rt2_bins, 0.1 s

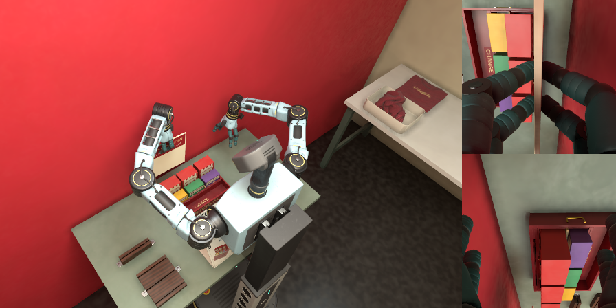R 522 -270 206, 0 22 -98, -100 0 0, 112, tips 19 -66 131, 19 66 131, -19 66 131, -19 -67 131. L 539 87 346, -1 6 -100, 100 0 -1, 0, tips 18 6 130, 19 -7 130, -19 -7 131, -19 6 131. Base. Camera -325 562 1548, 43 -45 -78, -64 -76 9

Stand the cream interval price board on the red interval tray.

0 128 128 128 128 128 128 0 128 128 128 128 128 128 128 128 128 128 128 128 127 116 113 129 128 128 255 128 128 128 128 128 128 128 128 128 128 128 128 128 128 128
